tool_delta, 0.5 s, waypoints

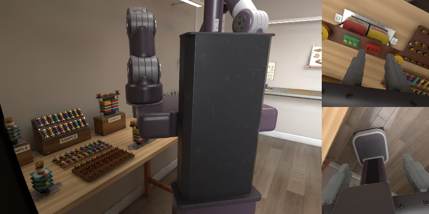R 187 195 1015, 0 100 0, 99 0 16, 94. L -124 320 1041, 0 100 1, -42 0 -91, 36. Base. Camera 498, 0 26 97, 100 0 0

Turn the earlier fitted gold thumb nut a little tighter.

R500500500500500500500 L491540506500500426500
